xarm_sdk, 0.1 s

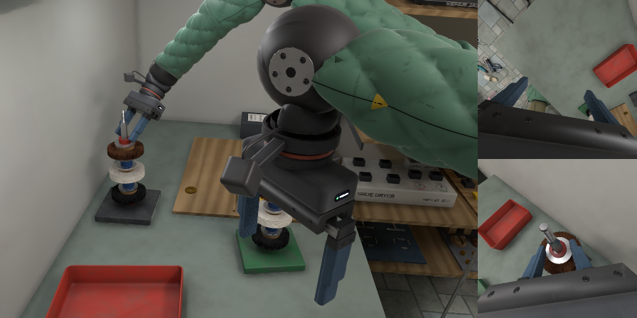R 656 -916 249, 69 17 -71, 24 -97 0, 46. L 826 -125 474, 0 0 -100, 0 -100 0, 110. Base. Camera 1091 112 777, -56 -68 -48, -79 61 6
right.set_servo_cartesian([656.1, -915.6, 249.3, 179.9, -44.9, 14.0])
right.set_gripper_position(359)
left.set_servo_cartesian([825.8, -124.9, 474.5, -179.8, 0.1, 0.0])
left.set_gripper_position(850)
base.move(0.0, 0.0, 0.0)

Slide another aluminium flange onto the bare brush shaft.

right.set_servo_cartesian([631.2, -920.7, 273.8, 179.8, -44.9, 14.1])
left.set_servo_cartesian([825.3, -124.7, 474.8, -179.9, 0.1, 0.1])
